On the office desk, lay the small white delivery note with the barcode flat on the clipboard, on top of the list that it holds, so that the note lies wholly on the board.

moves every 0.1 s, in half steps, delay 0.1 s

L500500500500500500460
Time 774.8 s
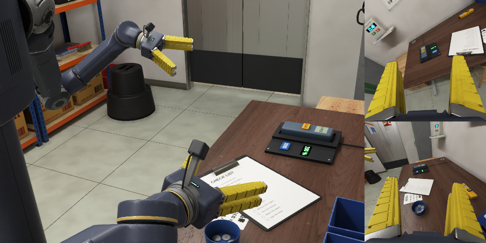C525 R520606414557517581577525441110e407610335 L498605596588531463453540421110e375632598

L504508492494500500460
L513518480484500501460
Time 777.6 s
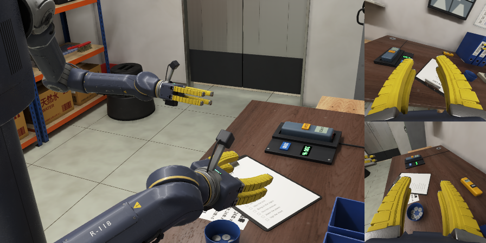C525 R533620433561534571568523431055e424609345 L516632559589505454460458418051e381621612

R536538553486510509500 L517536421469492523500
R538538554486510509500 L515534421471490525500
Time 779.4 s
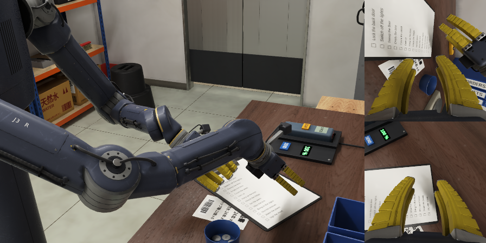C525 R566661482557576530542504409051e465600413 L524660482571562466552422465051e435640572

R517556525490506508500e514470595 L512532442493492518500
R509538514492504506500e507480570 L507522462496496512500
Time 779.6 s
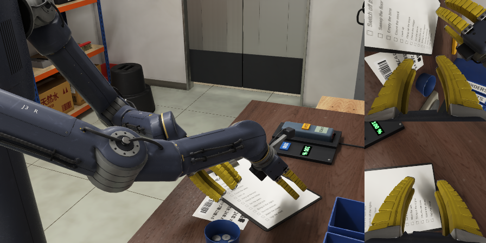C525 R569667485556579525540501408051e467597423 L525664475568566467558425469051e437642564

R504516506 L505510484
L500502498
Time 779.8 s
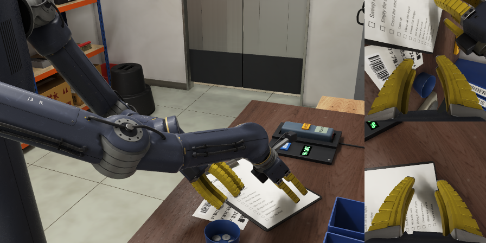C525 R569669486555580524539500408051e467596427 L526665473566567466560426470051e437643562

hold
hold
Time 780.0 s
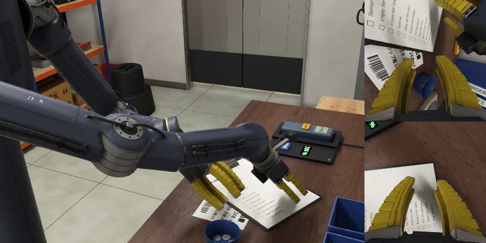C525 R569669486555580523539500408051e467596427 L526665473566567466560426470051e437643562

hold
R500514500 L502516502
R500526500 L504530504498500498500
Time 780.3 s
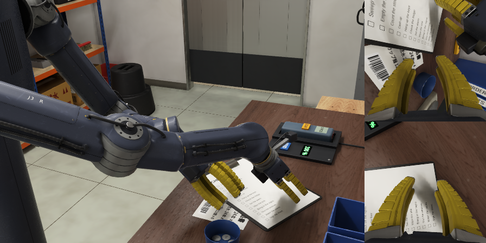C525 R569669486555580523539500408051e467596428 L526665473566567466559425470051e437643562

R498532502 L504538506498500496500
R498528500 L500534508498500494500
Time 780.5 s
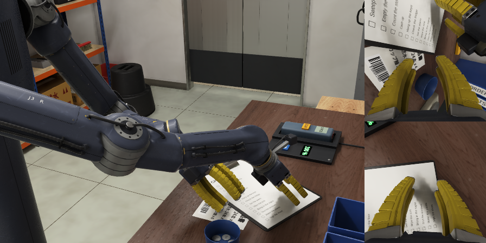C525 R569672486555580524539500408051e466597431 L526669474567566466559425470051e436643563

R500518500 L486520511498500496500
R500506500 L469510517
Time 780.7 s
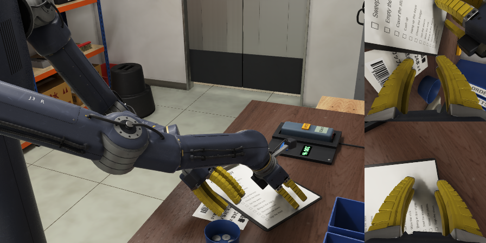C525 R569675485555580524539500408051e465597433 L526671474568564465557423471050e434643565

L455510522500500498500
L447510526
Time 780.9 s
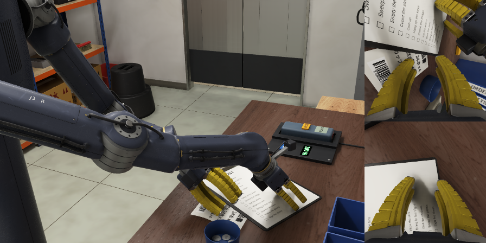C525 R569675486555580523539500408051e465597433 L523671476569564465557423471049e430644567

L443510528500500500500
L443510530498500500500
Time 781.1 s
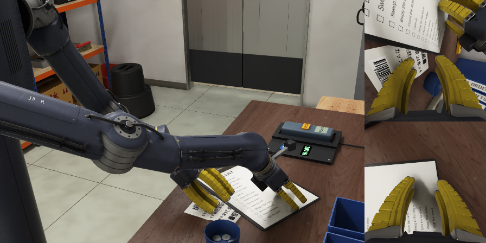C525 R569675486555580523539500408051e465597433 L517671479569563465556422471049e426644571

L443508530
L443508530500500498500
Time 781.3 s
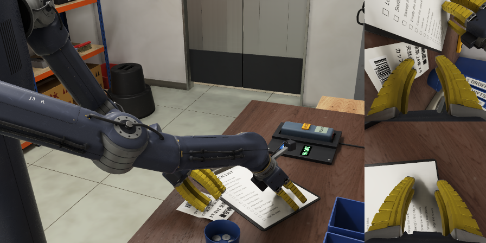C525 R569675486555580523539500408051e465597433 L512671482570562464555422472049e421644575

L445510528
L445510528
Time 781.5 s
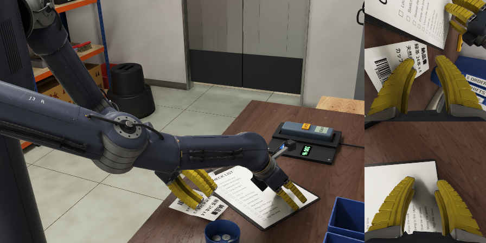C525 R569675486555580523539500408051e465597433 L506671485570561464555421472049e416643578

L445510528500498500500
L445508528
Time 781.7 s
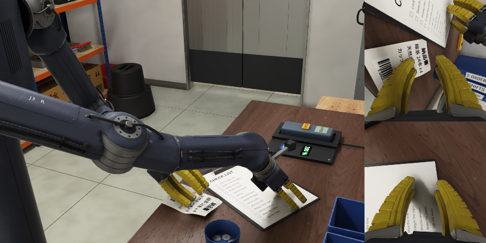C525 R569675486555580523539500408051e465597433 L501671487571561464554421472049e411643581

L451508524500500500500e447494524
L461510519500500498500e457494520
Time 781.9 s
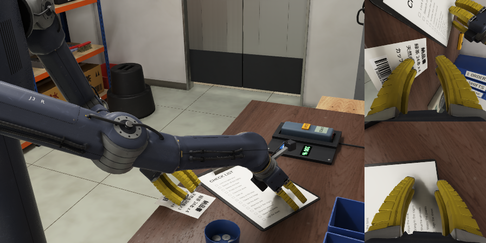C525 R569675486555580523539500408051e465597433 L495671490571561464554420473049e405642584

L476510511e474496511
Le488498504
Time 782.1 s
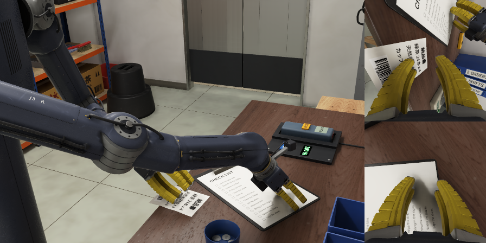C525 R569675486555580523539500408051e465597433 L492671492572560464553420473048e403642586

L498510502500500502500
hold
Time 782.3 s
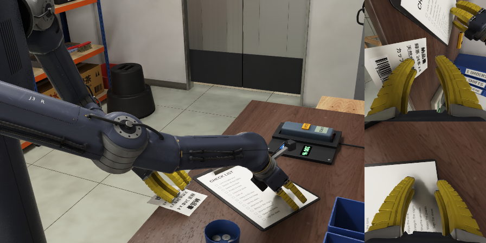C525 R569675486555580524539500408051e465597433 L491671492572560464553420473048e402642586

hold
R496474500500502500529 L494494504500500496500
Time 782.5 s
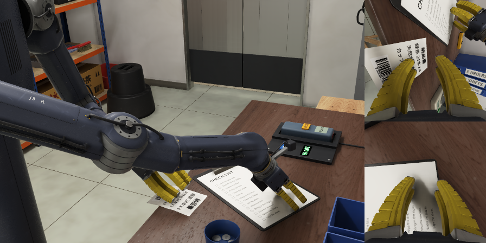C525 R569675486555580523539500408051e465597433 L491671492572560464554420473048e403641586

R490444496e519482427 L488480508496500492500
R483418485e526464401 L477476515492500488500
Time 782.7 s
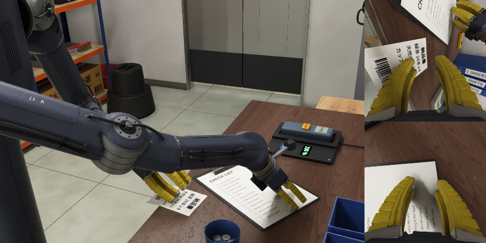C525 R568671486556580523538500408051e467596425 L491670492572559464552419474051e401641587

R475410479e524456395 L467482525493500484500
R465410465 L449490536491500480500
